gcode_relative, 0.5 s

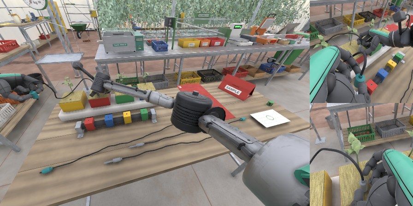R 698 124 996, 34 56 -75, 86 -51 1, 16, tips 17 25 106, 17 69 107, 6 44 75, -10 40 66, -21 39 59. L 564 284 1092, -36 -66 -66, -86 50 -3, 5, tips 17 -33 106, 18 -60 107, 6 -45 62, -11 -43 55, -22 -42 51. Base. Head -16 35. Camera 120 -25 1352, 74 -23 -64, -28 -96 2

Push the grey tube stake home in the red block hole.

T1 G91 G1 X-0.7 Y-2.6 Z23.1 A0.0 B0.0 C0.0 S16.2
T2 G91 G1 X0.0 Y0.0 Z0.0 A0.0 B0.0 C0.0 S0.0
